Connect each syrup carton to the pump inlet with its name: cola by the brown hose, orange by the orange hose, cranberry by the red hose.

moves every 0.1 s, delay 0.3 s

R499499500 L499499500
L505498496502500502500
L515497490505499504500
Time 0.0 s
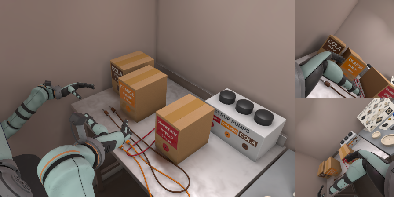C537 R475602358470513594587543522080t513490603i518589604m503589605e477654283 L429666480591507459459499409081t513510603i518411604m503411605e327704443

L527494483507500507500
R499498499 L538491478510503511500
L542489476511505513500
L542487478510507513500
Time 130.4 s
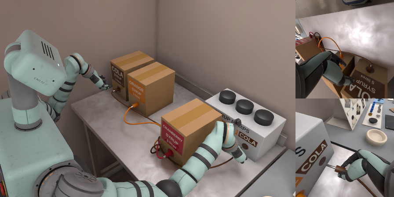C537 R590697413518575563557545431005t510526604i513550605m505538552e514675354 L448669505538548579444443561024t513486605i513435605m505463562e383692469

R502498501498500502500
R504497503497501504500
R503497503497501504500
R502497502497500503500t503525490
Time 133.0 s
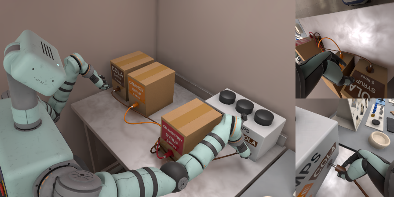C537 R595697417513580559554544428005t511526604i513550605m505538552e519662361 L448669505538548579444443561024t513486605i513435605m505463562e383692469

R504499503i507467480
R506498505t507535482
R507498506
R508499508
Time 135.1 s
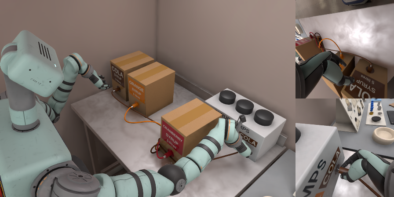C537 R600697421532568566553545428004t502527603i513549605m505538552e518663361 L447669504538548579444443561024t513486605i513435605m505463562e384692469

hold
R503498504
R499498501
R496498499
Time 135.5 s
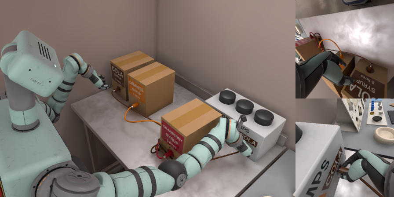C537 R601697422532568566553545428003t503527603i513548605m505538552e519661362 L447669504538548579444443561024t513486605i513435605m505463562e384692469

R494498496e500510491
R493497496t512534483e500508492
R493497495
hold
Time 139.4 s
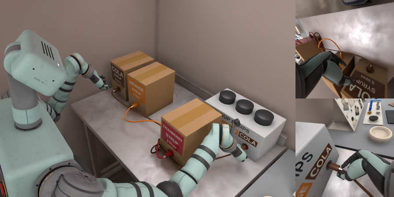C537 R594697417531566568556545430005t513526605i513551606m505536562e515675353 L448669505538548579444443561024t513486605i513435605m505463562e383692469

Rt501512496i502488495m500500499
Rt502523491i504477489m500500497
Rt503530486i506471484
R501498501t504533484i506470482m500500497
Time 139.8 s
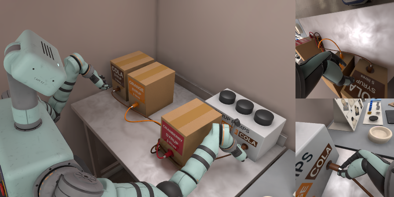C537 R594697417531566568556545430001t513529605i514547607m505536562e515675353 L448669505538548579444443561024t513486605i513435605m505463562e383692469

R503498502m500500497
R504497502
R506498504m500500497
R507498506
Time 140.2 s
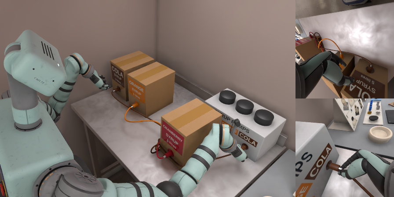C537 R594698417531567568556545430000t512531604i514545606m505536559e515675353 L448669505538548579444443561024t513486605i513435605m505463562e383692469

R508497507
R508497506i506471483m500500498
R507497506
hold
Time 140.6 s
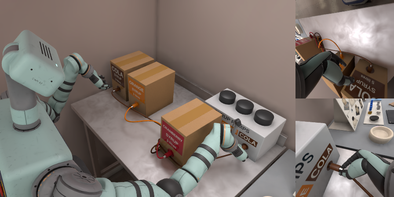C537 R595698418531567568556545430000t510532604i514544606m505537556e516673354 L447669504538548579444443561024t513486605i513435605m505463562e384692469

Rt507529485m500501498
hold
hold
R503497503
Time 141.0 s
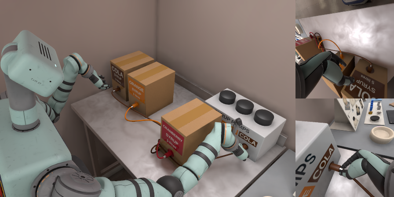C537 R596698418531567567556545430000t509532604i514544606m505537554e516671355 L447669504538548579444443561024t513486605i513435605m505463562e384692469

R501496500
R499496499
R497496498
R497495498
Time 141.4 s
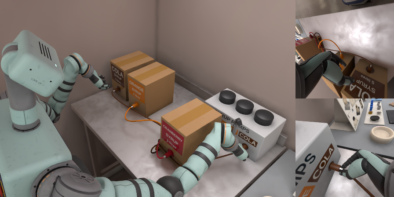C537 R596698418531567567555545430000t509532604i514544606m505538553e516672355 L448669505538548579444443561024t513486605i513435605m505463562e384692469

hold
hold
hold
hold
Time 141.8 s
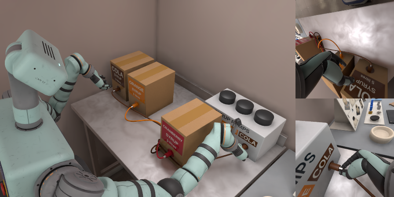C537 R595698418531567568556545430000t510533604i514544606m505538553e515674354 L448669505537548579444443561024t513486605i513435605m505463562e384692469

R498496497t505525488i505475486m500500501
Rt504509496i502491495m500499504
Rt502490500i499514500m500499507
Rt502483500i499520500m500501506
Rt501482500i498520499m500500505
Ri499512499m500499503
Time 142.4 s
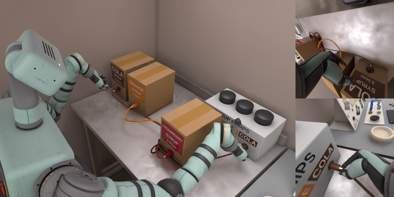C537 R595698418531567568556545430000t511532604i514545605m505537555e515674354 L448669505538548579444443561024t513486605i513435605m505463562e383691469

Rt500496501i500503500m500499503
hold
R499493498500499501500
R497483494501498502500t500501500i500499500
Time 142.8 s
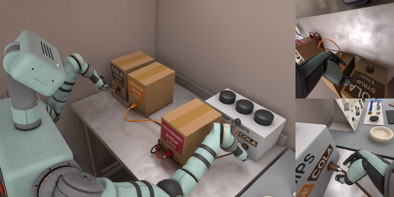C537 R595697417531566568556545430023t513514604i512565605m505536561e515674354 L448669505538548579444443561024t513486605i513435605m505463562e383692469

R495474490501496505500
R492465487502492509500e508491497
R488459484503489512500e509488498
R484456482503488514500e507486504
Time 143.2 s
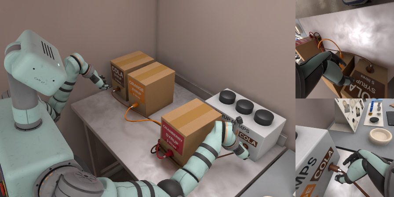C537 R594693416528567569556547432022t513515605i513564605m505536563e515674353 L448669505538548579444443561024t513486605i513435605m505463562e383692469

R483458484503489512500e506485508
R484466487502491510500
R487474489501494508500
R490481492501495505500
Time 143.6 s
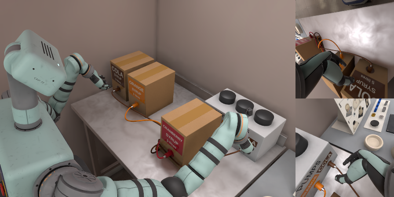C537 R588676410505566575557560443022t513515605i513563605m505536563e518670353 L448669505538548579444443561024t513486605i513435605m505463562e383692469

R493487495501497503500
hold
hold
hold
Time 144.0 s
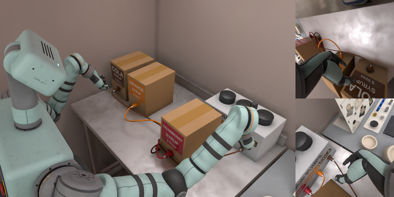C537 R583666406492564576556566450022t513515605i513563605m505536563e519666357 L448669505538548579444443561024t513486605i513435605m505463562e383692469

hold
hold
hold
hold
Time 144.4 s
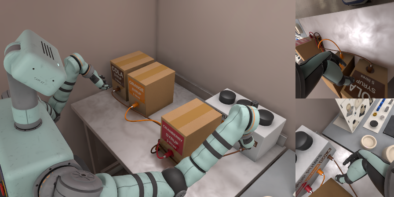C537 R583665406492564576555567450022t513515605i513563605m505536563e519666358 L448669505538548579444443561024t513486605i513435605m505463562e383692469

hold
hold
hold
hold
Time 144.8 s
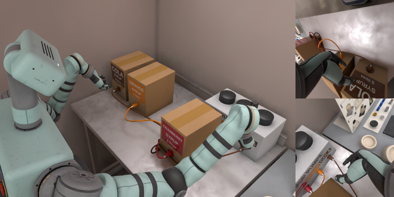C537 R583665406492564576555567450022t513515605i513563605m505536563e519666358 L448669505538548579444443561024t513486605i513435605m505463562e383692469

done
